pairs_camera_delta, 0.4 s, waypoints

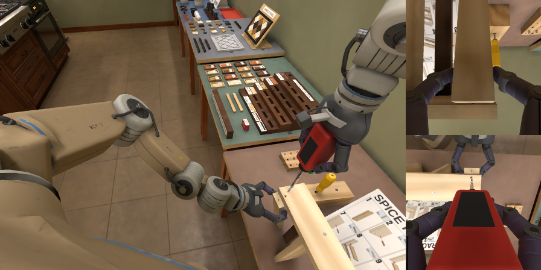R 229 46 412, -1 66 75, -18 -74 65, 34, tips 0 -27 145, 0 24 146. L 226 203 583, 85 25 47, -16 -72 67, 38, tips 0 28 145, 0 -27 146. Base. Camera 788, 0 -67 -74

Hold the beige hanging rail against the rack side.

R: position x=+0 y=-1 z=-1 grip=-15 thumb thumb_x=+0 thumb_y=+39 thumb_z=-19 index index_x=+0 index_y=-52 index_z=-38 | L: position x=+14 y=-2 z=+2 rotation rx=+0.3 ry=+0.0 rz=+0.0 grip=-15 thumb thumb_x=+0 thumb_y=-39 thumb_z=-19 index index_x=+0 index_y=+55 index_z=-36 | base forward=+0 left=+0 turn_left=+0.0
